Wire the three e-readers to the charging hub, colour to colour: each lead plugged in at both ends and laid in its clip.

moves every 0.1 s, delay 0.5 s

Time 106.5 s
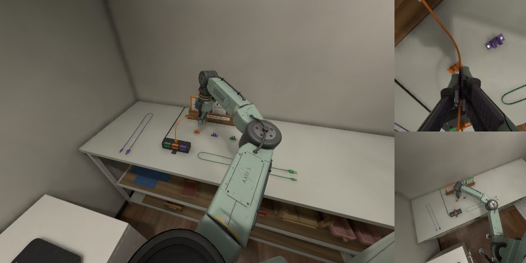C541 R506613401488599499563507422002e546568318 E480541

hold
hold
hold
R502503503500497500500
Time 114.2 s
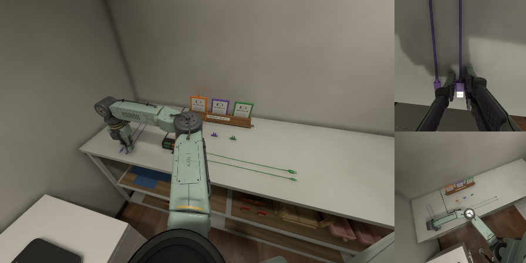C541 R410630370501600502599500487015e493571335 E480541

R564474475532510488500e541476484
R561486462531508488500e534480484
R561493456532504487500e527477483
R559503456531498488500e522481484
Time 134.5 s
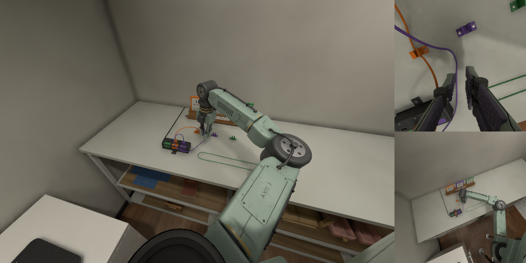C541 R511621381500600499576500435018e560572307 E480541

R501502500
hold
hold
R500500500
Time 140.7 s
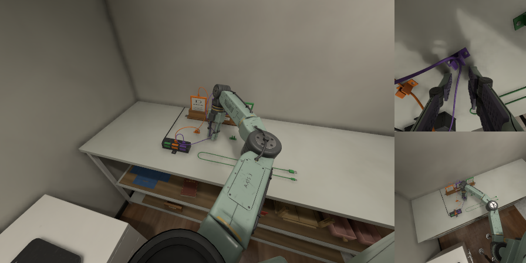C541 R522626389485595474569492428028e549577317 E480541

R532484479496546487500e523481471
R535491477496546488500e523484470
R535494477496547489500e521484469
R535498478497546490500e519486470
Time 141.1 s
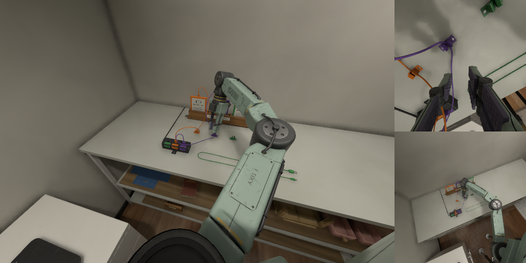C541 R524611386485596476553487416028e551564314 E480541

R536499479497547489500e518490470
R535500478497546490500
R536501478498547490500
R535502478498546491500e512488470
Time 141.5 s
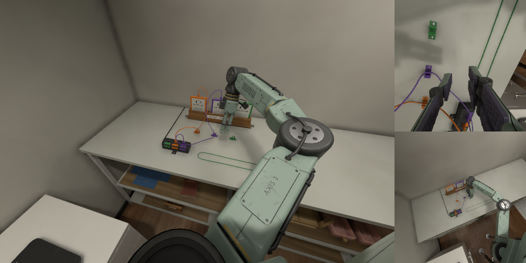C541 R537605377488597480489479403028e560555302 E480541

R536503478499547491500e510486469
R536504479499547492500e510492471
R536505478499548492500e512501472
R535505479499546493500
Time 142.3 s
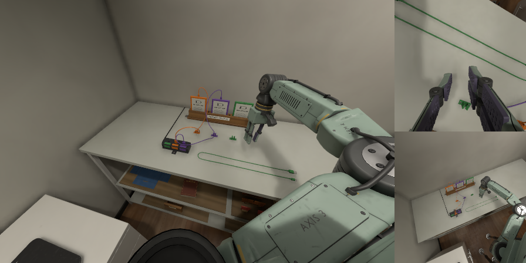C541 R566607359493599488401492492028e572547277 E480541

R535509479501547495500e506505476
R534509480501547496500e507511477
R533511480502546497500e505506478
R532511481502544497500
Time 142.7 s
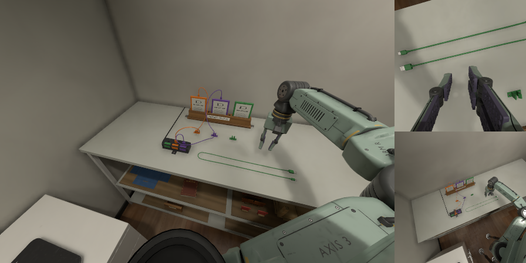C541 R581609350495600492418500557028e576548266 E480541

R530512482502541497500
R524513486501531498500
R516513490501519499500
R508508495501509499500
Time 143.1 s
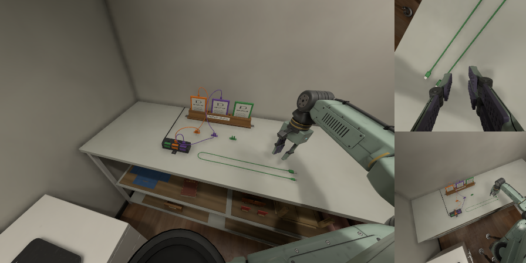C541 R595613341498600496471503596028e579552256 E480541

hold
R500499500500500500500
hold
R500500501
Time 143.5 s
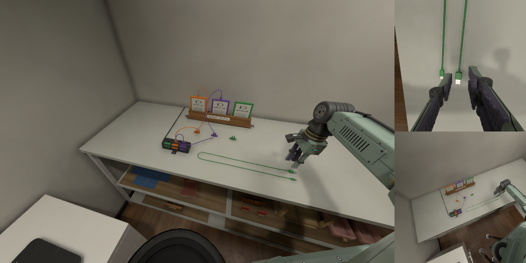C541 R606618334499600499521501598028e580553248 E480541

R499502501
R498512501500501500500e500500502
R497521501500502500500e502506502
R497525501e503510501
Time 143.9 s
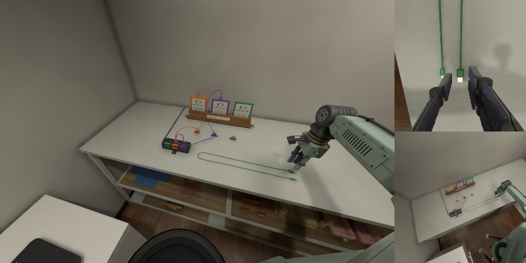C541 R607619333500600500526500596028e581554247 E480541

R498522501e503510501
R499515500
R500508500500500500472
R500504500
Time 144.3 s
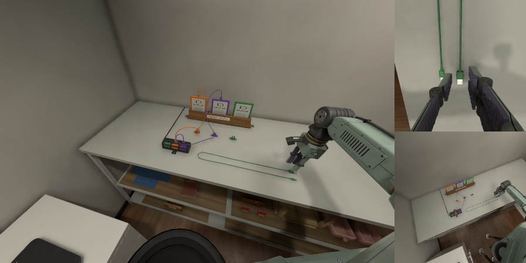C541 R607622334500600500527500596028e581554247 E480541

hold
R500501500
hold
hold
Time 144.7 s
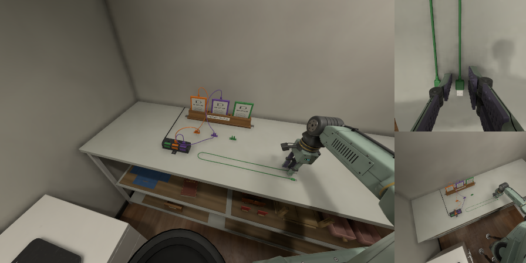C541 R606630334500600500528500596028e582557248 E480541

hold
hold
Re501505498
Re504517498
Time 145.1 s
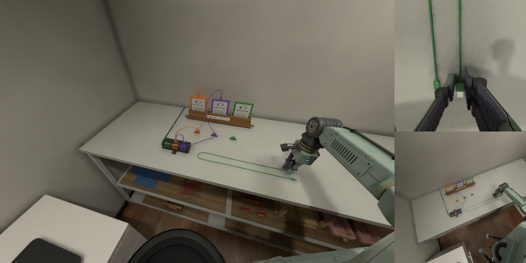C541 R606631334500600500528500596015e582558248 E480541

Re505525497
Re505528498
R501500500e504527499
R509492496501495499500e502516494
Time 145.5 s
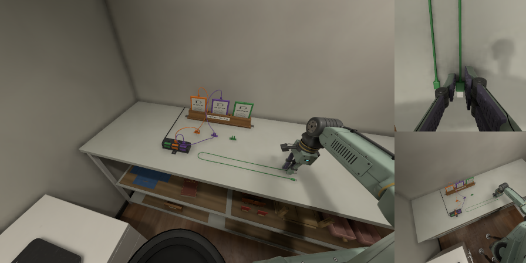C541 R606631334500600500528500596015e582558248 E480541

R521480491503487499500
R533463486506477497500
R538450484509468496500
R535440486510464493500e497481482
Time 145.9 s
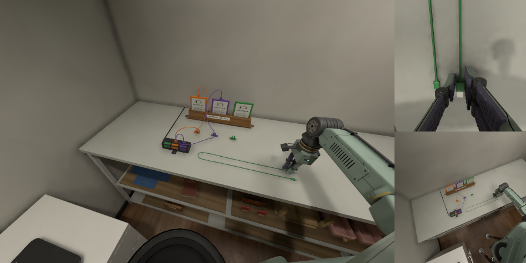C541 R606631334500600500528500596015e584566247 E480541

R527435491510462492500e497488487
R514430498509461490500e499496497
R501429503509461488500e500497501
R485431510509462486500e498487500
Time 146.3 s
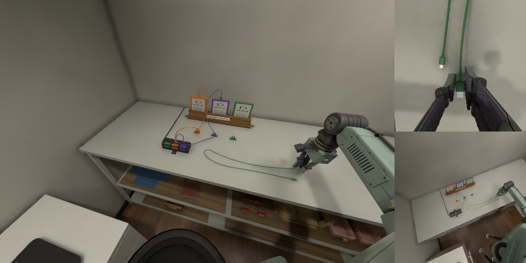C541 R616620330502600506505494600015e584569243 E480541

R473435515508463485500e496481499
R463440519507463484500e496482501
R457446522507463483500e496485501
R451453524507464482500e497488503
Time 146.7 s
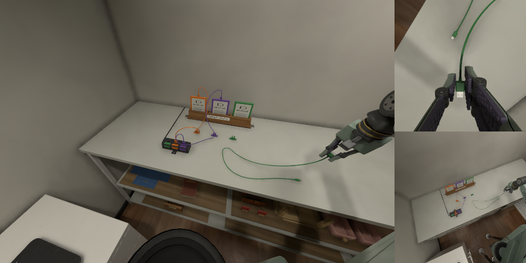C541 R625593327506597523452483586015e583565237 E480541

R446456526507464481500e497489506
R443461526507465480500e498491509
R442465526507466478500e498491511
R441469526507467477500e498491513
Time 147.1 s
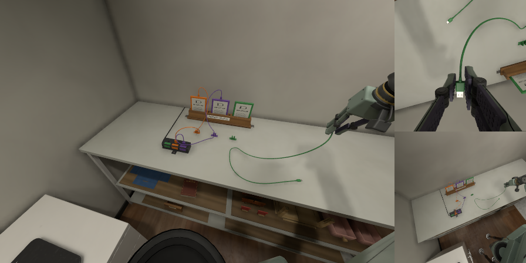C541 R613566333511592538412491547015e582558237 E480541

R439473527506468476500e499496520
R437477527506469475500
R435480527506470473500
R434484527506470472500
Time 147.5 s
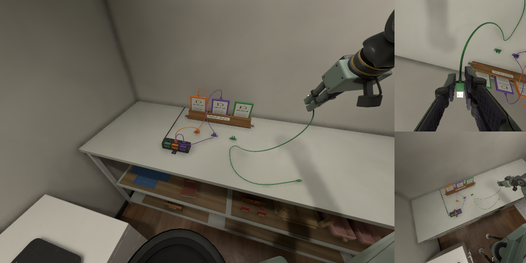C541 R591549344513584552401517499015e581553240 E480541

R432486527506471471500e492486524
R432491526506473470500e490483523
R431495525506474468500
R431500524506476467500e488492539
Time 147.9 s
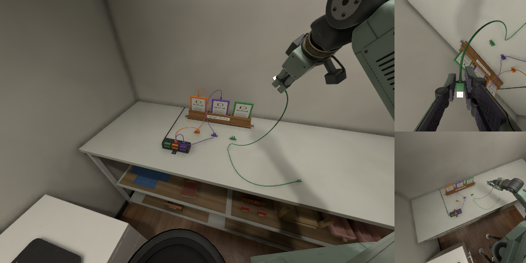C541 R569539353515575564419546465015e580551247 E480541

R433505524505478468500e487502550
R431511523505479466500e483507557
R431516521505481465500e478506556
R433523518506483464500e474506553
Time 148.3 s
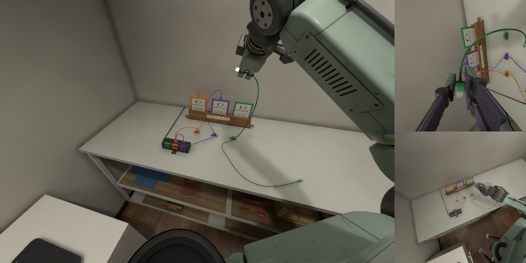C541 R538533366516562577472578444015e577545258 E480541

R436529515505485464500e471505550
R440537512505487463500e468504546
R445543509504489463500e466500540
R449552505504490461500e464505540
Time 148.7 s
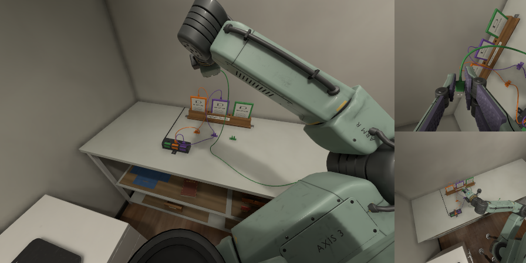C541 R509536375517548586529581449015e571543277 E480541

R456557501503492461500e461500535
R465561496502494463500e461505533
R471565493502496465500e459512534
R479569490501498476500
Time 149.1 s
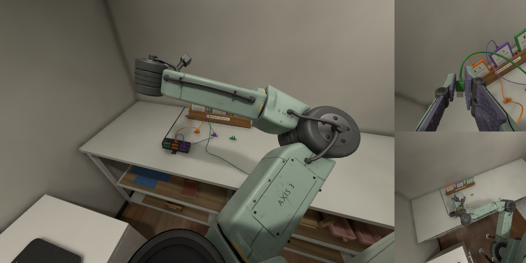C541 R483549382520532593575556465015e559545298 E480541

R485572487500500486500
R491570484499501494500e469525523
R496564484e475528518
R499552487e483528513
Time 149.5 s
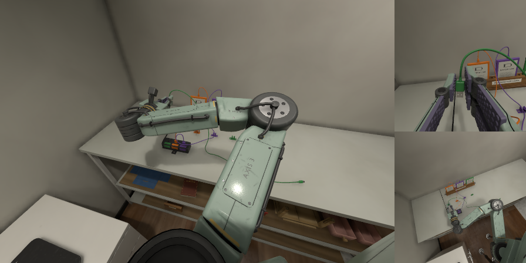C541 R466573382523515596596509475015e542546313 E480541

R501538491e491524509
R501521495e494512504
hold
R499501499500500500500
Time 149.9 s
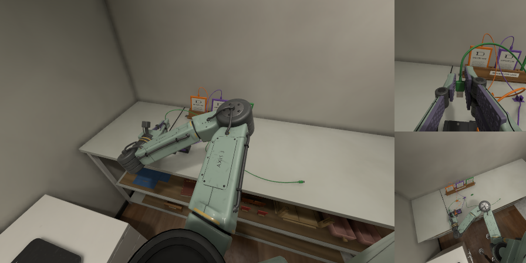C541 R461601376525510596597491476015e528555325 E480541

R500499500
hold
hold
hold
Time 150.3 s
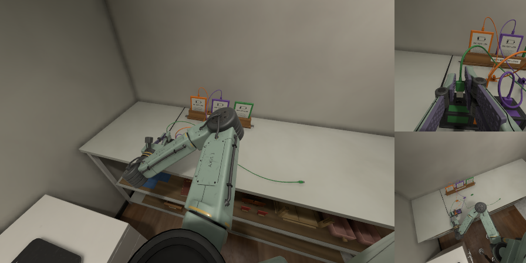C541 R461615373526510596596491475015e523564329 E480541

hold
hold
hold
hold
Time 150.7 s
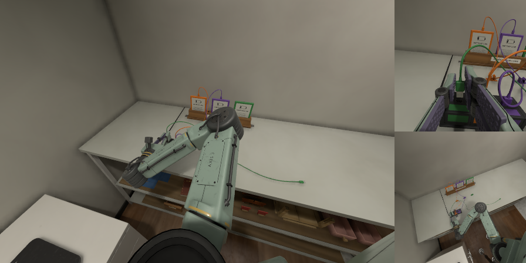C541 R461614372526510596596491475015e522564329 E480541

hold
hold
hold
hold
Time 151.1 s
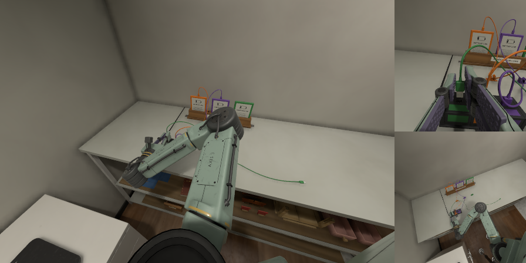C541 R461614373526510596596491475015e522564329 E480541

hold
hold
hold
hold
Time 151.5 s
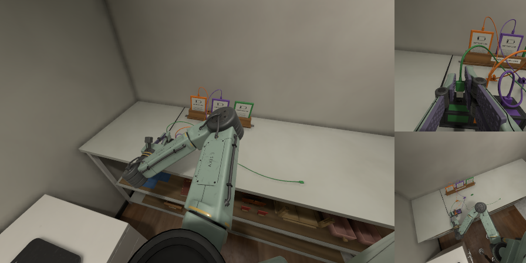C541 R461614373526510596596491475015e522564329 E480541

hold
R500503499499500499500
R500505499499500498500
R500506499
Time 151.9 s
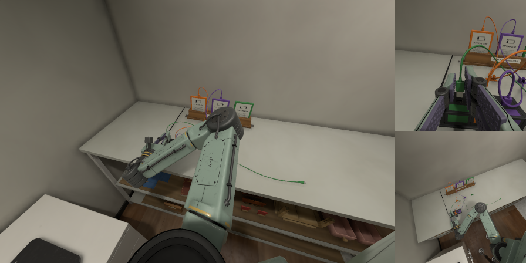C541 R461614373526510596596491475015e522564329 E480541

R500505500
R500504500
R500503500
hold
